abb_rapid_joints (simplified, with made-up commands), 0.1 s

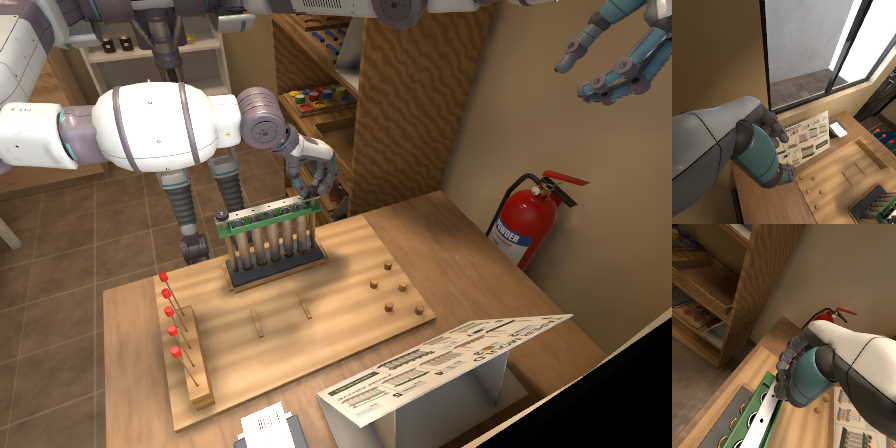R joints 90 17 -92 102 89 -52 -15, 510 227 249, 0 -1 -100, -12 99 -1, 19, tips 21 38 153, 33 77 153, 8 78 154. L joints 101 37 -19 27 59 -106 -12, 809 541 596, -26 -47 -85, -96 21 18, 42, tips 22 -27 153, 30 -89 155, 6 -89 154. Torso joints 560. Base. Camera 1145 -17 807, -63 32 -71, 41 91 4
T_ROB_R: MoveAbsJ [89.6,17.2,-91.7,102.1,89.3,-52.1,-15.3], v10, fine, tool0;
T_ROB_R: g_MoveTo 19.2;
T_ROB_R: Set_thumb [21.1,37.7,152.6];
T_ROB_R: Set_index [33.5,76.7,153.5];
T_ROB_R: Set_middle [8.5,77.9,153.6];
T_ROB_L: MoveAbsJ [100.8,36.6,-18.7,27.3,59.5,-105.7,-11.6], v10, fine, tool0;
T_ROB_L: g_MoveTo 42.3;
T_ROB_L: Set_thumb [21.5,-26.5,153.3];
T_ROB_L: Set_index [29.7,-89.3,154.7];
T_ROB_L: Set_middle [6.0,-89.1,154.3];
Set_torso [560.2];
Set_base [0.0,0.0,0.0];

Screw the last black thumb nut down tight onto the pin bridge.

T_ROB_R: MoveAbsJ [89.6,18.4,-92.7,107.6,72.4,-51.1,12.3], v300, fine, tool0;
T_ROB_R: g_MoveTo 4.2;
T_ROB_R: Set_thumb [23.4,53.1,148.0];
T_ROB_R: Set_index [32.3,69.9,151.7];
T_ROB_R: Set_middle [8.2,70.7,151.1];
T_ROB_L: MoveAbsJ [100.7,36.5,-18.8,26.9,59.4,-105.6,-11.8], v20, fine, tool0;
T_ROB_L: Set_thumb [21.7,-26.3,153.3];
T_ROB_L: Set_index [29.7,-88.8,154.9];
T_ROB_L: Set_middle [6.0,-89.8,155.0];
Set_torso [561.1];
